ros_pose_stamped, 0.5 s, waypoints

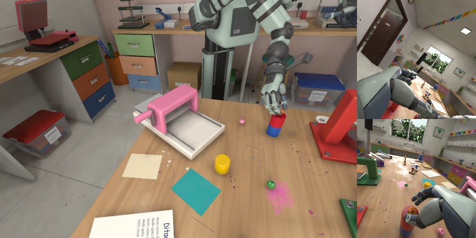R 623 -165 888, 57 14 -81, 31 -95 6, 31, tips 13 18 104, 20 61 105, 5 62 105, -8 34 55. L 511 97 1107, 7 -100 -1, -99 -7 -11, 81, tips 13 10 103, 18 -89 104, 3 -89 105, -11 -90 102. Camera 961 -601 1246, -75 20 -64, 31 95 -7
right_pose: {position: {x: 0.6233, y: -0.1655, z: 0.8878}, orientation: {x: -0.937, y: -0.157, z: -0.310, w: 0.021}}
right_gripper: {position: 0.0314}
right_thumb: {thumb_x: 0.0126, thumb_y: 0.0175, thumb_z: 0.1043}
right_index: {index_x: 0.0200, index_y: 0.0614, index_z: 0.1053}
right_middle: {middle_x: 0.0049, middle_y: 0.0616, middle_z: 0.1053}
right_ring: {ring_x: -0.0084, ring_y: 0.0338, ring_z: 0.0551}
left_pose: {position: {x: 0.5109, y: 0.0966, z: 1.1073}, orientation: {x: 0.493, y: -0.515, z: 0.540, w: 0.449}}
left_gripper: {position: 0.0806}
left_thumb: {thumb_x: 0.0126, thumb_y: 0.0103, thumb_z: 0.1033}
left_index: {index_x: 0.0178, index_y: -0.0890, index_z: 0.1043}
left_middle: {middle_x: 0.0033, middle_y: -0.0895, middle_z: 0.1053}
left_ring: {ring_x: -0.0106, ring_y: -0.0901, ring_z: 0.1021}

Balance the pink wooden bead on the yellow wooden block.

right_pose: {position: {x: 0.5847, y: -0.1823, z: 0.9217}, orientation: {x: -0.940, y: -0.142, z: -0.309, w: 0.022}}
right_gripper: {position: 0.0431}
right_thumb: {thumb_x: 0.0128, thumb_y: 0.0116, thumb_z: 0.1043}
right_index: {index_x: 0.0200, index_y: 0.0669, index_z: 0.1054}
right_middle: {middle_x: 0.0049, middle_y: 0.0664, middle_z: 0.1053}
right_ring: {ring_x: -0.0084, ring_y: 0.0338, ring_z: 0.0552}
left_pose: {position: {x: 0.5104, y: 0.0964, z: 1.1076}, orientation: {x: 0.492, y: -0.515, z: 0.540, w: 0.448}}
